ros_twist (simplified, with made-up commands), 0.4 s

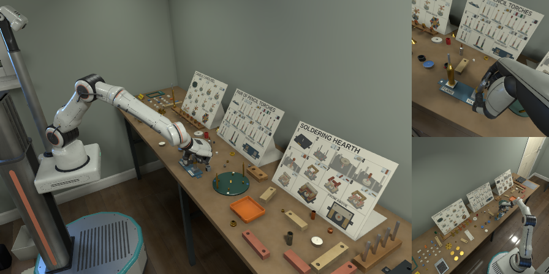R 647 -275 57, -11 29 -95, 97 25 -4, 9, tips 25 44 155, 25 86 157, 9 62 96, -14 59 85, -30 57 77. Base. Camera 391 -1416 827, 24 85 -48, 95 -30 -7

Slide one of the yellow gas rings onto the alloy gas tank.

twist: {linear: {x: 0.001, y: -0.001, z: -0.073}, angular: {x: 0.00, y: 0.00, z: 0.00}}
gripper: {position: 0.000}
thumb: {thumb_x: 0.000, thumb_y: 0.000, thumb_z: 0.000}
index: {index_x: 0.000, index_y: 0.000, index_z: 0.000}
middle: {middle_x: 0.000, middle_y: 0.000, middle_z: 0.000}
ring: {ring_x: 0.000, ring_y: 0.000, ring_z: 0.000}
little: {little_x: 0.000, little_y: 0.000, little_z: 0.000}
cmd_vel: {linear: {x: 0.000, y: 0.000}, angular: {z: 0.000}}
